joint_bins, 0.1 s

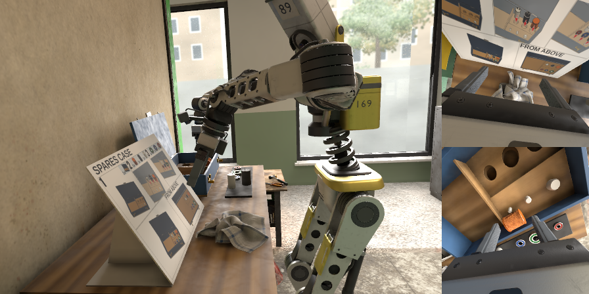R joints 106 50 -120 93 -80 72 -120, 476 -279 127, 0 0 -100, -36 -93 0, 68. L joints 116 71 -121 127 72 -65 57, 431 275 181, 42 -2 -91, -5 -100 0, 110. Torso joints 442. Base. Camera 310 1045 403, 7 -98 -19, -100 -5 -6

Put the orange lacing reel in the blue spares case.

127 129 129 131 127 128 117 157 128 128 128 128 128 128 128 255 128 128 128 128
